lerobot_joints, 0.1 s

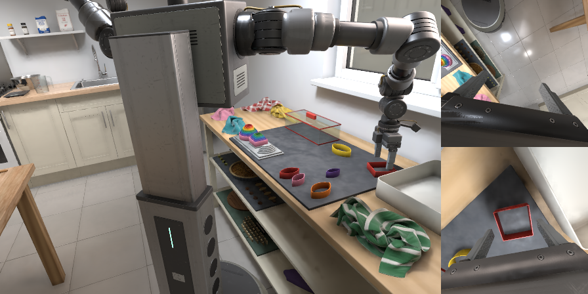R joints 78 73 -122 83 -46 1 -7, 369 -618 67, 0 -1 -100, -95 -32 0, 91. L joints -7 132 10 112 -72 38 125, 379 507 499, 0 0 -100, 0 100 0, 110. Torso joints 849. Base. Camera -730 -452 589, 83 38 -40, 39 -92 -8
{"right_j1.pos": 78.4, "right_j2.pos": 73.5, "right_j3.pos": -122.3, "right_j4.pos": 83.4, "right_j5.pos": -46.4, "right_j6.pos": 0.9, "right_j7.pos": -7.0, "right_grip.pos": 83, "left_j1.pos": -7.1, "left_j2.pos": 131.8, "left_j3.pos": 10.3, "left_j4.pos": 112.1, "left_j5.pos": -72.3, "left_j6.pos": 38.1, "left_j7.pos": 124.9, "left_grip.pos": 100, "t1.pos": 849.1, "forward.pos": 0.0, "left.pos": 0.0, "turn_left.pos": 0.0}

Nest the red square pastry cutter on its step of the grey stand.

{"right_j1.pos": 77.6, "right_j2.pos": 72.9, "right_j3.pos": -122.4, "right_j4.pos": 82.6, "right_j5.pos": -45.7, "right_j6.pos": 1.4, "right_j7.pos": -6.8, "right_grip.pos": 83, "left_j1.pos": -7.1, "left_j2.pos": 131.8, "left_j3.pos": 10.3, "left_j4.pos": 112.1, "left_j5.pos": -72.3, "left_j6.pos": 38.1, "left_j7.pos": 124.9, "left_grip.pos": 100, "t1.pos": 849.1, "forward.pos": 0.0, "left.pos": 0.0, "turn_left.pos": 0.0}
